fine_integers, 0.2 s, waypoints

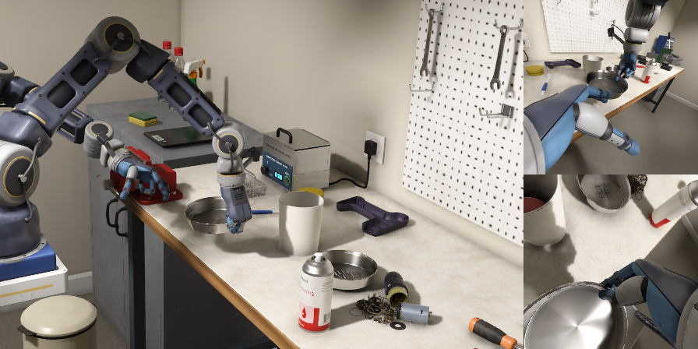R 730 -106 97, 4 53 -85, 5 -85 -53, 0, tips 12 33 104, 20 40 105, 5 43 105, -8 35 47. L 579 66 135, -29 -80 -53, -94 34 0, 81, tips 13 11 103, 20 -89 104, 5 -90 105, -8 -34 55. Camera -98 -1566 836, 49 80 -34, 86 -51 4
72955,-10612,9661,-25858,-442,-721,0,1188,3334,10416,2006,4034,10500,489,4297,10484,-821,3533,4726,57882,6580,13493,12696,-18165,7033,8060,1302,1059,10319,1997,-8903,10434,490,-8963,10527,-803,-3410,5511

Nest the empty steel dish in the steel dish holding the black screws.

72445,-11470,10161,-25947,-439,-770,33,1917,7189,7835,1355,2258,9509,345,2404,9191,-817,3460,4790,57881,6575,13489,12773,-18202,6996,8060,1309,1060,10267,1990,-8990,10433,483,-9053,10505,-796,-3390,5481
